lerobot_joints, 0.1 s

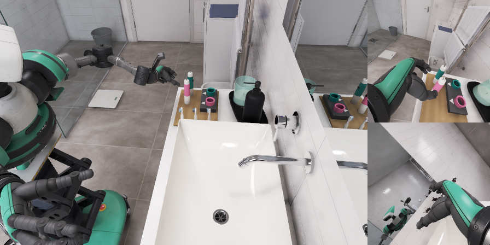R joints 44 22 19 136 7 -78 86, 502 -379 453, 96 26 1, 25 -94 22, 96, tips 15 -12 123, 21 106 124, 4 106 125, -13 107 122, -28 104 102. L joints 68 65 -59 117 -158 115 -22, 532 411 149, 69 28 -66, 38 -93 0, 58, tips 15 -10 124, 24 -83 126, 7 -83 125, -10 -40 66, -21 -39 59. Torso joints 222. Base. Camera 690 -557 791, -10 72 -68, 99 10 -4
{"right_j1.pos": 44.3, "right_j2.pos": 22.5, "right_j3.pos": 19.1, "right_j4.pos": 135.8, "right_j5.pos": 6.7, "right_j6.pos": -77.9, "right_j7.pos": 85.6, "right_grip.pos": 100, "right_thumb_x.pos": 14.9, "right_thumb_y.pos": -12.0, "right_thumb_z.pos": 123.1, "right_index_x.pos": 21.1, "right_index_y.pos": 105.6, "right_index_z.pos": 124.2, "right_middle_x.pos": 3.9, "right_middle_y.pos": 106.3, "right_middle_z.pos": 125.3, "right_ring_x.pos": -12.6, "right_ring_y.pos": 106.7, "right_ring_z.pos": 121.6, "right_little_x.pos": -28.1, "right_little_y.pos": 104.4, "right_little_z.pos": 102.2, "left_j1.pos": 67.5, "left_j2.pos": 65.1, "left_j3.pos": -58.5, "left_j4.pos": 116.8, "left_j5.pos": -158.5, "left_j6.pos": 115.4, "left_j7.pos": -21.9, "left_grip.pos": 60, "left_thumb_x.pos": 15.0, "left_thumb_y.pos": -10.3, "left_thumb_z.pos": 124.4, "left_index_x.pos": 23.6, "left_index_y.pos": -83.3, "left_index_z.pos": 125.6, "left_middle_x.pos": 6.7, "left_middle_y.pos": -83.4, "left_middle_z.pos": 125.4, "left_ring_x.pos": -9.8, "left_ring_y.pos": -40.2, "left_ring_z.pos": 66.1, "left_little_x.pos": -21.3, "left_little_y.pos": -39.1, "left_little_z.pos": 59.5, "t1.pos": 222.3, "forward.pos": 0.0, "left.pos": 0.0, "turn_left.pos": 0.0}

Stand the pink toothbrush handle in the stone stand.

{"right_j1.pos": 44.3, "right_j2.pos": 22.4, "right_j3.pos": 19.0, "right_j4.pos": 135.8, "right_j5.pos": 6.7, "right_j6.pos": -77.9, "right_j7.pos": 85.6, "right_grip.pos": 100, "right_thumb_x.pos": 14.9, "right_thumb_y.pos": -12.0, "right_thumb_z.pos": 123.1, "right_index_x.pos": 21.1, "right_index_y.pos": 105.6, "right_index_z.pos": 124.2, "right_middle_x.pos": 3.9, "right_middle_y.pos": 106.3, "right_middle_z.pos": 125.3, "right_ring_x.pos": -12.6, "right_ring_y.pos": 106.7, "right_ring_z.pos": 121.6, "right_little_x.pos": -28.1, "right_little_y.pos": 104.3, "right_little_z.pos": 102.2, "left_j1.pos": 67.4, "left_j2.pos": 64.8, "left_j3.pos": -58.7, "left_j4.pos": 115.7, "left_j5.pos": -158.8, "left_j6.pos": 114.4, "left_j7.pos": -22.1, "left_grip.pos": 55, "left_thumb_x.pos": 15.0, "left_thumb_y.pos": -15.3, "left_thumb_z.pos": 124.3, "left_index_x.pos": 23.6, "left_index_y.pos": -78.3, "left_index_z.pos": 125.6, "left_middle_x.pos": 6.7, "left_middle_y.pos": -78.4, "left_middle_z.pos": 125.3, "left_ring_x.pos": -9.7, "left_ring_y.pos": -40.2, "left_ring_z.pos": 66.7, "left_little_x.pos": -20.6, "left_little_y.pos": -38.7, "left_little_z.pos": 59.5, "t1.pos": 222.3, "forward.pos": 0.0, "left.pos": 0.1, "turn_left.pos": 0.0}
